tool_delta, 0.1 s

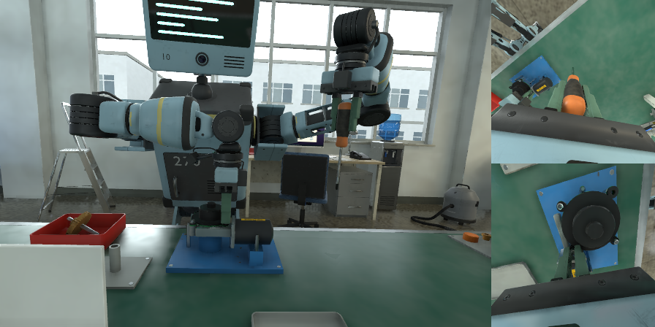R -38 211 554, 0 100 -1, -3 1 100, 8. L 225 -11 577, -1 100 1, 72 1 -69, 29. Base. Camera 318, 1 15 99, 100 -4 0

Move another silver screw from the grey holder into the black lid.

R500501501499500500492 L500500500500500500471 B500500500
